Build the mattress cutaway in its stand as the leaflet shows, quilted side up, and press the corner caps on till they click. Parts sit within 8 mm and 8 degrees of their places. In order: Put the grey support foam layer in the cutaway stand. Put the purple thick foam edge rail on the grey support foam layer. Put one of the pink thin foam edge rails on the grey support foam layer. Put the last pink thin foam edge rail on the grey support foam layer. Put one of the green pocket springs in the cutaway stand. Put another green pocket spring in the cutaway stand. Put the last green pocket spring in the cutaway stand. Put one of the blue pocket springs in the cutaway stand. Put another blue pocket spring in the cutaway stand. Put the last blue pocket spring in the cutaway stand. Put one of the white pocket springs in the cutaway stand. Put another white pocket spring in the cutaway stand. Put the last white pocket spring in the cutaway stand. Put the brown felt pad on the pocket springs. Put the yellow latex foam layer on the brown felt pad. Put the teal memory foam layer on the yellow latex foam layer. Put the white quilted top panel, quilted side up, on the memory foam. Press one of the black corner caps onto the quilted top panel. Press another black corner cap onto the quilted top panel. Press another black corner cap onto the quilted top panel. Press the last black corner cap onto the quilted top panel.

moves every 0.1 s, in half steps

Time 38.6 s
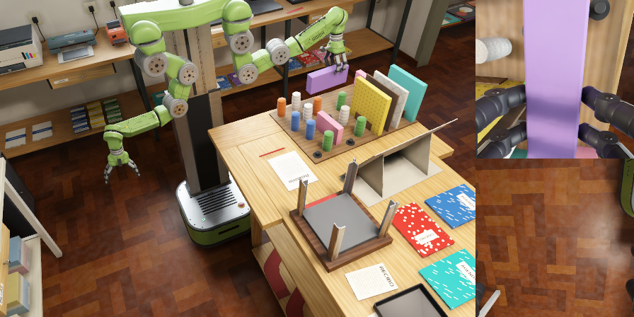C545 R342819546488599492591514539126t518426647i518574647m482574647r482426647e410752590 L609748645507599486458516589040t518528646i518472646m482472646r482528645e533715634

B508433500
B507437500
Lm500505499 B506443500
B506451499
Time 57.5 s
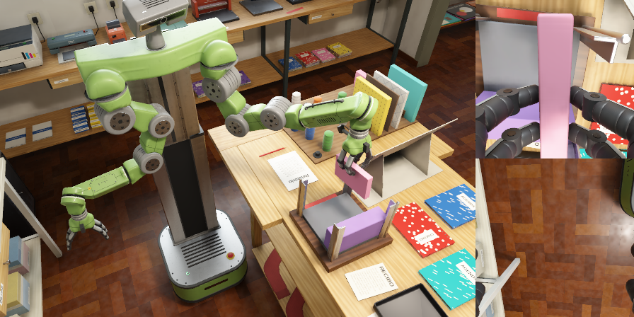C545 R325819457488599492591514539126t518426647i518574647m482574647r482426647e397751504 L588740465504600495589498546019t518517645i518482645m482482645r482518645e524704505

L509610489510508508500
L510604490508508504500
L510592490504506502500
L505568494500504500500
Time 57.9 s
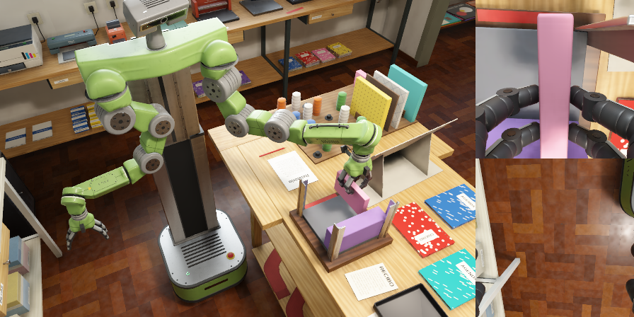C545 R325819457488599492591514539126t518426647i518574647m482574647r482426647e397751504 L591761463500600500591500541019t518517645i518482645m482482645r482518645e527716502

L503542498499502498500
L500518500499502498500
hold
hold
hold
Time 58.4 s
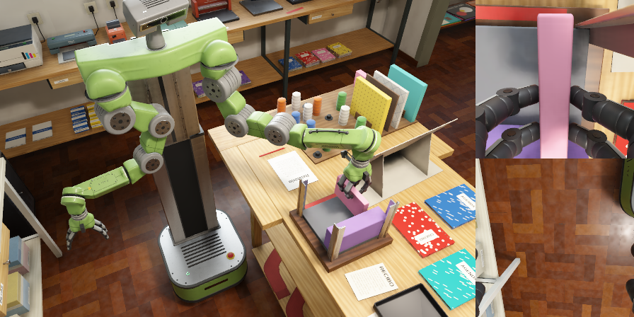C545 R325819457488599492591514539126t518426647i518574647m482574647r482426647e397751504 L591765462500600500592500540019t518517645i518482645m482482645r482518645e527720502

hold
L497496502
L498496504
hold
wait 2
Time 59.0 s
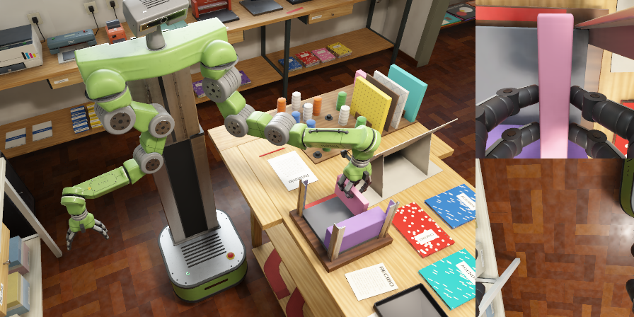C545 R325819457488599492591514539126t518426647i518574647m482574647r482426647e397751504 L591764463500600500592500540019t518517645i518482645m482482645r482518645e527720502

L502510499i500508498m500509497
L508520497500502500500
L517524500
L522522504500504500500
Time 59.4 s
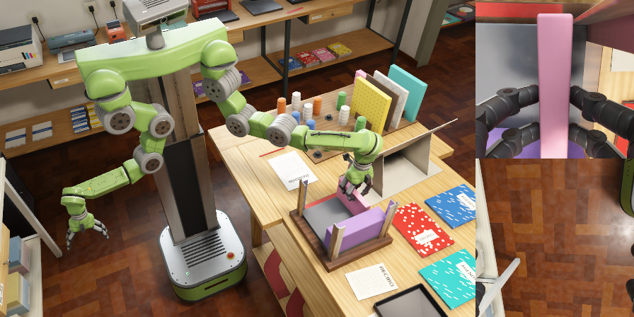C545 R325819457488599492591514539126t518426647i518574647m482574647r482426647e397751504 L594769462500600500592500539019t518517645i518482646m482482645r482518645e529721502

L526514509
L525504512
L521500513
L514502510
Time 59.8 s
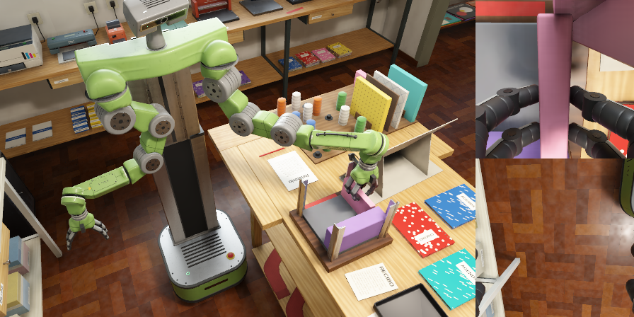C545 R325819457488599492591514539126t518426647i518574647m482574647r482426647e397751504 L599771464500600500593500538019t518517645i518482646m482482645r482518645e533720502

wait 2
L497498499
hold
Lt500496499i500506498m500506498r500493498
Lt500499499i500502499m500502499r500498499
Lt500501500i500499500m500499500r500501500
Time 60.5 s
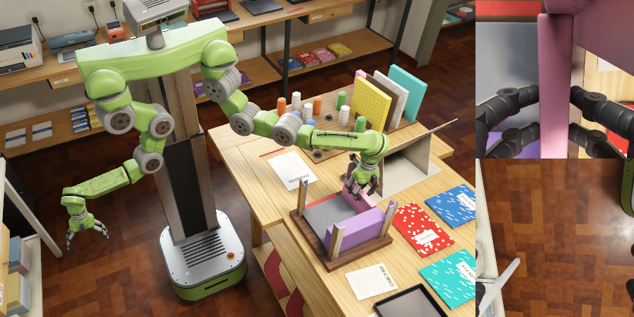C545 R325819457488599492591514539126t518426647i518574647m482574647r482426647e397751504 L600771464500600500592500538021t518518645i518481646m482482645r482518645e533720502

Lt500501500i500499500m500499500r500501500
Lt500501500i500498500m500499500r500502500
Lt500502500i500498500m500498500r500502500
Lt500506500i500495500m500494500r500506500
Lt500508501i500494501m500493501r500506501
Lt500506501m500495501
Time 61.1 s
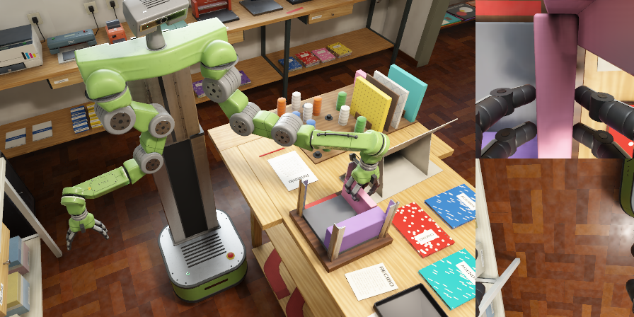C545 R325819457488599492591514539126t518426647i518574647m482574647r482426647e397751504 L600771464500600500592500538033t518525646i518475646m482475646r482524646e533720502

hold
hold
Lr500501500
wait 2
L498484501m500499500
L498468501
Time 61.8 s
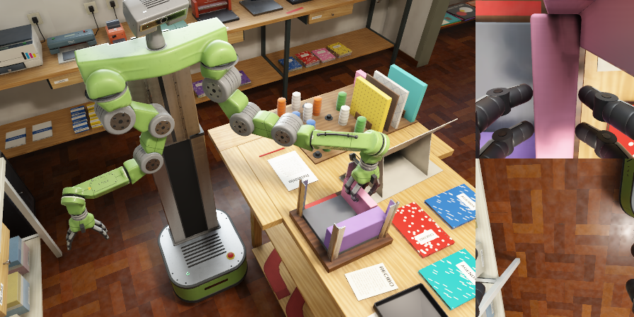C545 R325819457488599492591514539126t518426647i518574647m482574647r482426647e397751504 L600770465500600500593500538038t518527647i518473647m482473646r482527646e533720502

L496444501502500499500
L492426503505500497500
L486404507505502494500
L478396517507504493500
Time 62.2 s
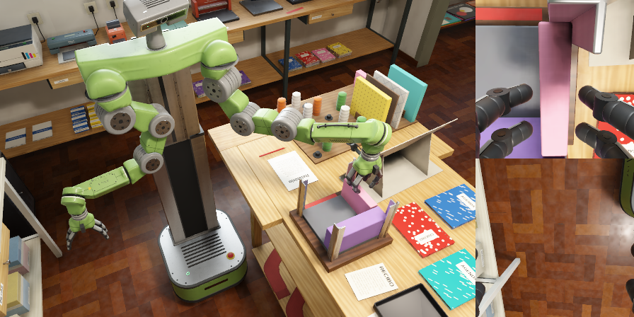C545 R325819457488599492591514539126t518426647i518574647m482574647r482426647e397751504 L599756465503600502593497538038t518527647i518473647m482473646r482527646e532712501

L471404539509504492500
L470420562509504492500
L477446586508502494500
L488470603508500497500
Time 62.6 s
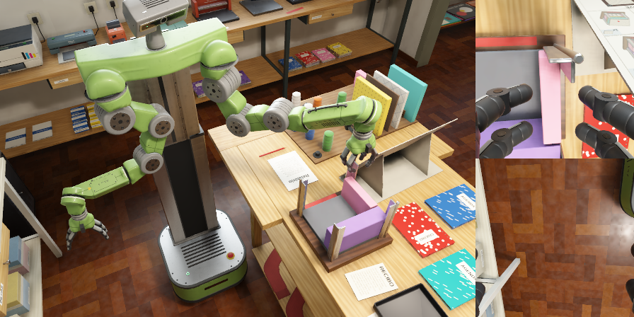C545 R325819457488599492591514539126t518426647i518574647m482574647r482426647e397751504 L594740476510599507593489535038t518527647i518473647m482473646r482527646e525706507

Re500498500 L502494613507498500500e489512548
L513510615507498503500e497516548
Re500496500 L522522611e506518544
L527528607504498502500e509516542
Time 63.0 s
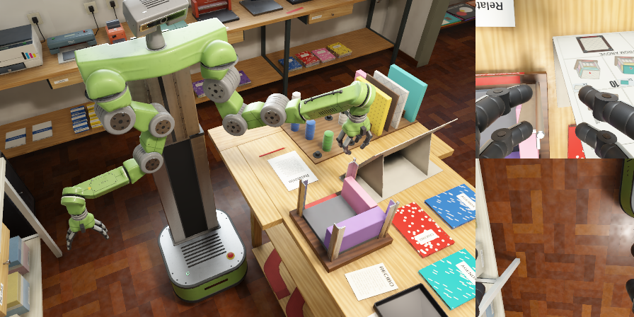C545 R325819457488599492591514539126t518426647i518574647m482574647r482426647e397750504 L596741499509599510593488535038t518527647i518473647m482473646r482527646e524709517

Re500498500 L531532605506496501500e514520539
L530532603506496501500e514516539
Re500496500 L530534603506496501500e516520538
Re500496500 L531536602e517518539
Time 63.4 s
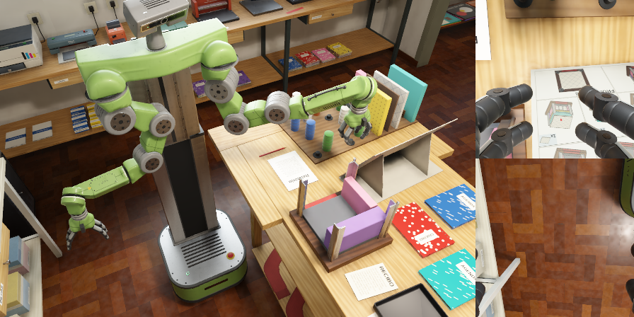C545 R325819457488599492591514539126t518426647i518574647m482574647r482426647e397750504 L603748520507599514592488537038t518527647i518473647m482473646r482527646e527712525

L530538601504496499500
L530538601
L530538601503496498500
L528538602503496498500
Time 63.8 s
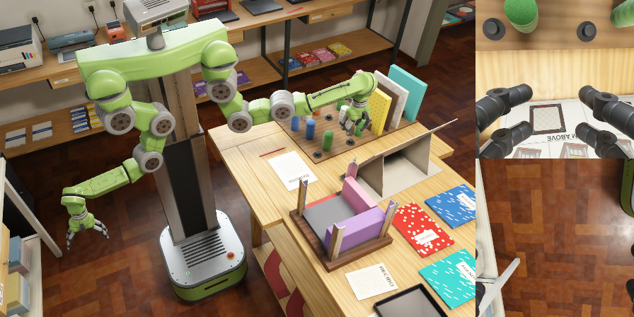C545 R325819457488599492591514539126t518426647i518574647m482574647r482426647e397750504 L610756541506599515591488539038t518527647i518473647m482472646r482527646e532717533

L526536594
L523532583503498498500
L516524562
L510514539
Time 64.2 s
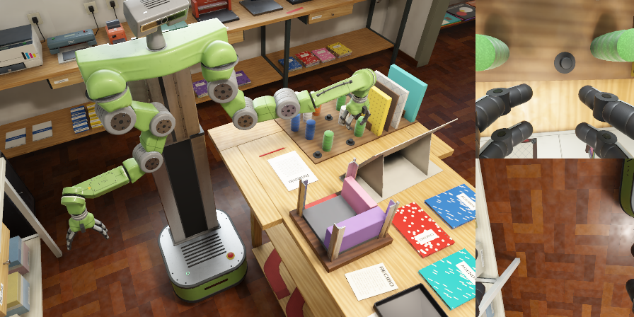C545 R325819457488599492591514539126t518426647i518574647m482574647r482426647e397750503 L615763558506598517591488541038t518527647i518473647m482472646r482527646e536720540

L502506518
L499498506502500499500
hold
L499498498
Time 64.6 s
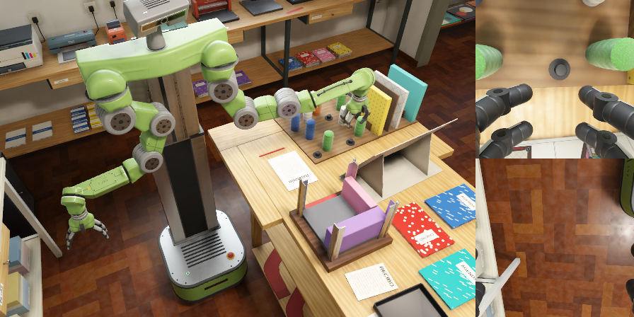C545 R325819457488599492591514539126t518426647i518574647m482574647r482426647e397750503 L615764561506598518590487541038t518527647i518473647m482472646r482527646e537720541

hold
B494501500
B484502500
B471503500
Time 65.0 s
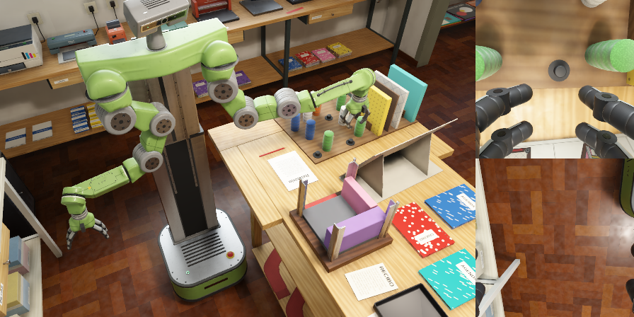C545 R325819459488599493591514539126t518426647i518574647m482574647r482426647e396750506 L615764562506598518590487540038t518527647i518473647m482472646r482527646e536720544

B460504500
B451506500
B443507500
B438508500
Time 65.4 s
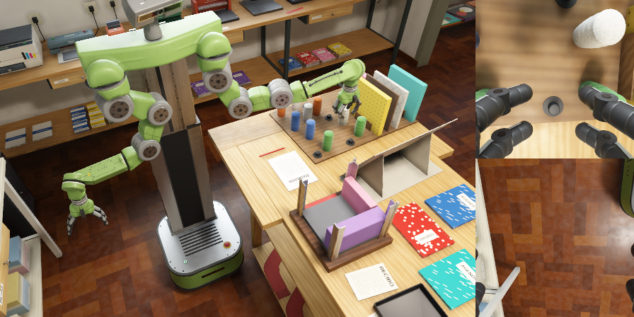C545 R319819478488599492591514539126t518426647i518574647m482574647r482426647e391750524 L609764582506598518590487541038t518527647i518473647m482472646r482527646e531720562

B435508501
B434508501
B435507500
B439507500
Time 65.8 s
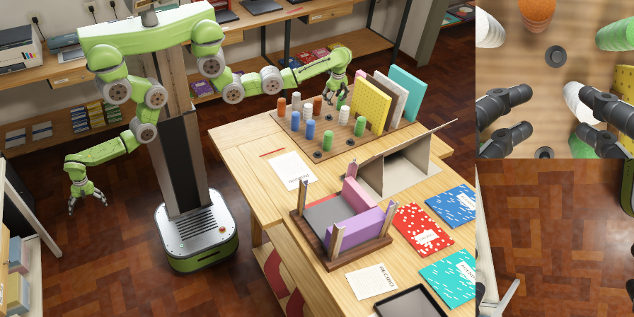C545 R312819504488599492591514539126t518426647i518574647m482574647r482426647e383750550 L602764608506598518590487541038t518527647i518473647m482472646r482527646e523720588

B445507500
B453506500
B463504500
B475503500
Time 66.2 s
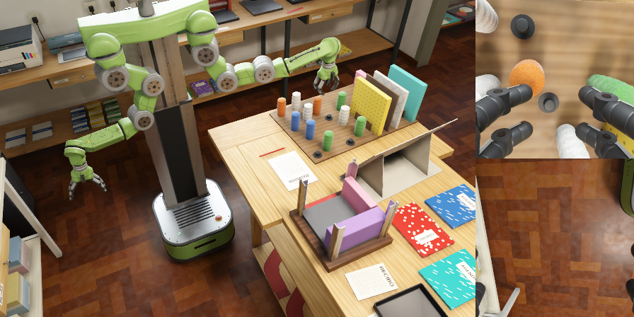C545 R306819523488599492591514539126t518426647i518574647m482574647r482426647e377750570 L596764627507598517590487541038t518527647i518473647m482472646r482527646e517720608

B487502500
B496504500
B500510500
B500520500
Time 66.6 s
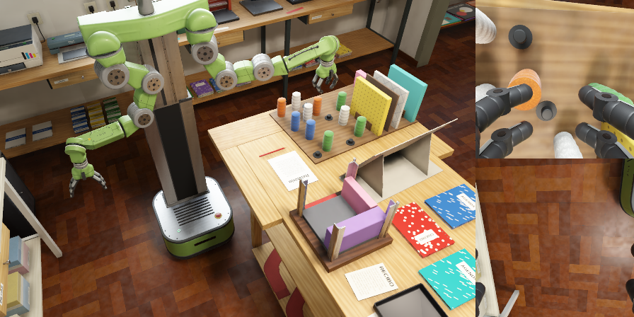C545 R305819527488599492591514539126t518426647i518574647m482574647r482426647e378750574 L595763631507598518590487541038t518527647i518473647m482472646r482527646e518720611

B499531500
B497540500
B497548500
B497553500
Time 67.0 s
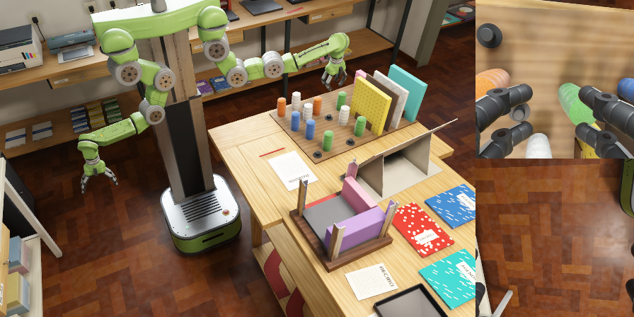C545 R320819534488599492591514539126t518426647i518574647m482574647r482426647e392750580 L610764638506598518590487541038t518527647i518473647m482472646r482527646e532720618

B497556500
B497557499
B497556499
B498554499
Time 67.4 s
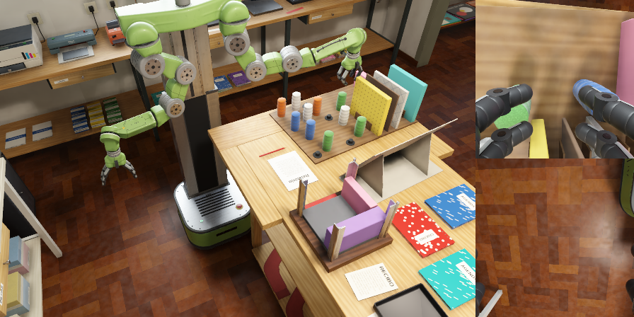C545 R341819544488599492591514539126t518426647i518574647m482574647r482426647e412750591 L631764648506598518590487541038t518527647i518473647m482472646r482527646e553720628

B497548500
B498542500
B498533500
B499524500
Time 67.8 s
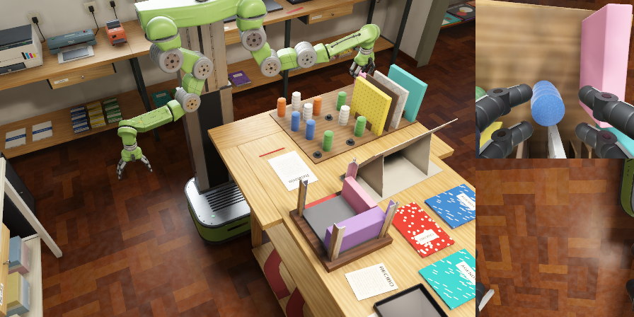C545 R357819552488599492591514539126t518426647i518574647m482574647r482426647e428750598 L648764656506598518590487541038t518527647i518473647m482472646r482527646e568720636

B499513500
hold
hold
hold
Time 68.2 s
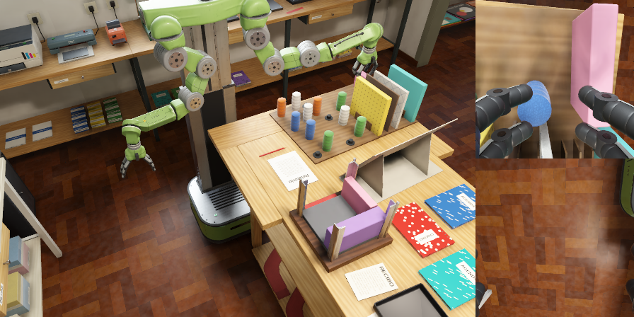C545 R360819554488599492591514539126t518426647i518574647m482574647r482426647e431750600 L650764657506598518590487541038t518527647i518473647m482472646r482527646e571720637

hold
hold
L502502503
hold
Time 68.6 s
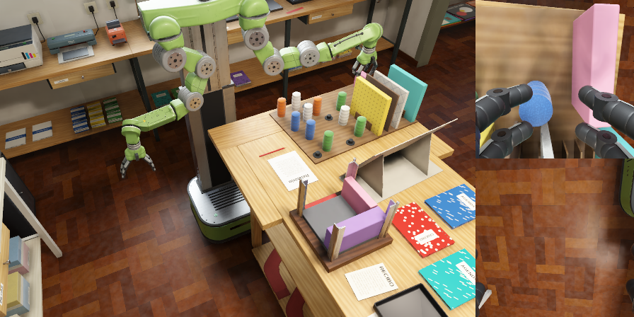C545 R360819554488599492591514539126t518426647i518574647m482574647r482426647e431750600 L650764657506598518591487540038t518527647i518473647m482472646r482527646e571720637

hold
hold
hold
L503500508t500503500i500497500m500497500r500503500
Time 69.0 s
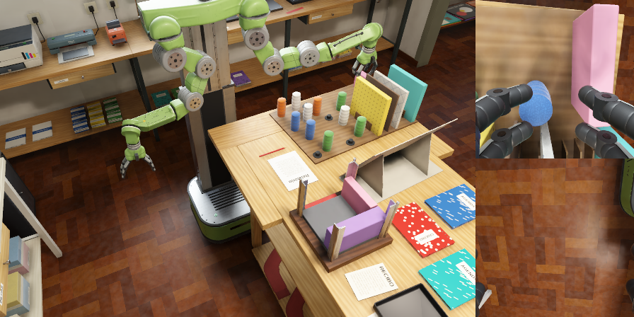C545 R360819554488599492591514539126t518426647i518574647m482574647r482426647e431750600 L650764657506598518590487540038t518527647i518473647m482472646r482527646e571720637

L514504517t500508500i500491500m500492500r500509500
L526508531501500497500i500492500
L535514541
L540516548502500496500r500502500
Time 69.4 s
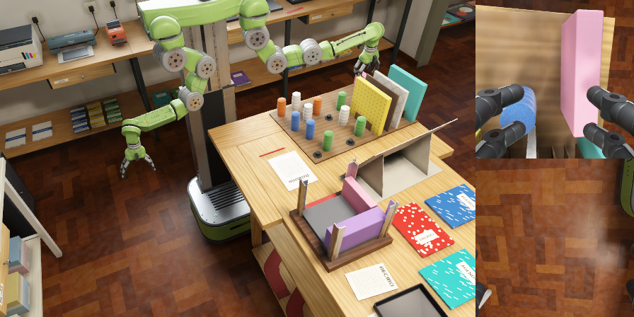C545 R360819554488599492591514539126t518426647i518574647m482574647r482426647e431750600 L655766662507598518590486541054t518535647i518465647m482465646r482535646e576719640

L539516546
L527514532
L514512520
L504506509
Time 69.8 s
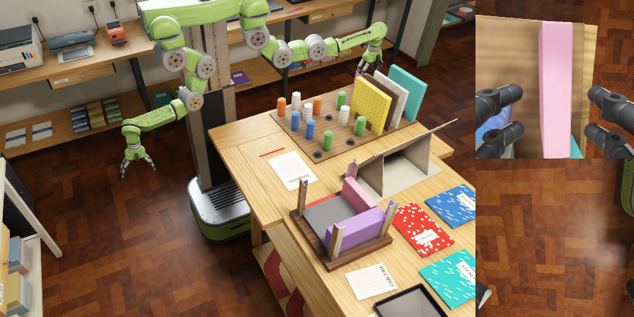C545 R360819554488599492591514539126t518426647i518574647m482574647r482426647e431750600 L661769670507598519590485541055t518535647i518465647m482465646r482536646e581716644

hold
hold
hold
L499512503502500499500t500497500i500503500m500503500r500498500
